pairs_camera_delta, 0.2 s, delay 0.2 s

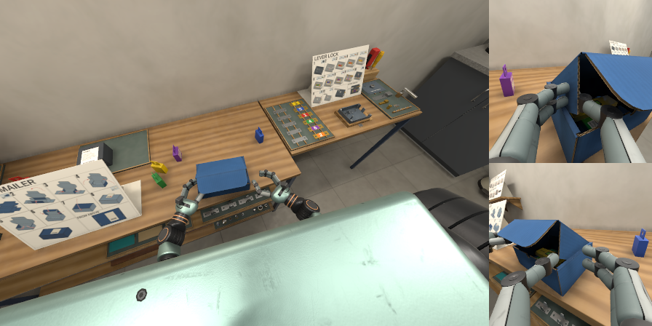R 63 68 721, -77 -51 39, 64 -64 43, 35, tips 0 -26 146, 12 26 146, -12 25 146. L -206 87 724, 26 -79 55, 96 20 -17, 0, tips 0 7 145, 12 -9 146, -12 -10 147. Base. Camera 770, 0 -52 -86

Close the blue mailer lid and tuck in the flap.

R: position x=-10 y=-34 z=-35 rotation rx=+9.6 ry=-9.0 rz=-23.1 grip=+11 thumb thumb_x=+0 thumb_y=-6 thumb_z=+0 index index_x=+0 index_y=+6 index_z=+0 middle middle_x=+0 middle_y=+6 middle_z=+0 | L: position x=+1 y=+1 z=+1 rotation rx=+0.0 ry=+0.3 rz=+0.6 thumb thumb_x=+0 thumb_y=-22 thumb_z=-12 index index_x=+0 index_y=+14 index_z=-6 middle middle_x=+0 middle_y=+19 middle_z=-8
